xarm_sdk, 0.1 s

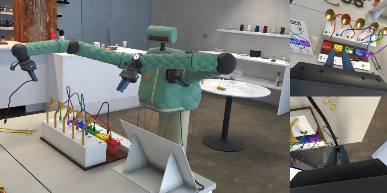R 924 -277 349, -46 -6 -88, 12 -99 0, 12. L 647 252 364, 64 -1 -77, 0 -100 1, 23. Base. Camera 1754 1642 780, -66 -71 -25, -74 67 6
right.set_servo_cartesian([924.2, -276.7, 349.2, 180.0, 27.8, 6.8])
right.set_gripper_position(94)
left.set_servo_cartesian([647.1, 252.2, 363.8, 179.5, -39.5, 0.3])
left.set_gripper_position(177)
base.move(0.0, 0.0, 0.0)

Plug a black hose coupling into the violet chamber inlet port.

right.set_servo_cartesian([930.5, -274.7, 380.8, 179.8, 27.7, 6.7])
right.set_gripper_position(0)
left.set_servo_cartesian([646.9, 252.4, 363.7, 179.4, -39.5, 0.3])
base.move(0.0, -0.1, 0.0)
